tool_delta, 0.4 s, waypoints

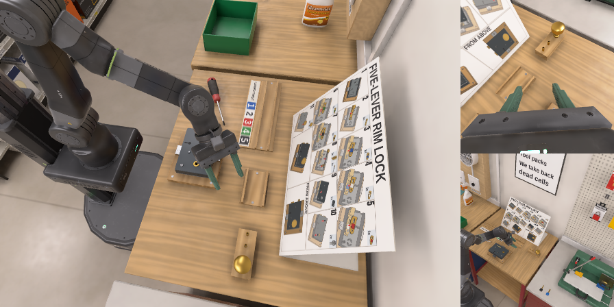R -31 683 288, 31 79 -53, -86 -1 -51, 62. Base. Camera 1672, -3 88 47, 100 4 0

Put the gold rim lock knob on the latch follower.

R587541560506498493500 B500500500
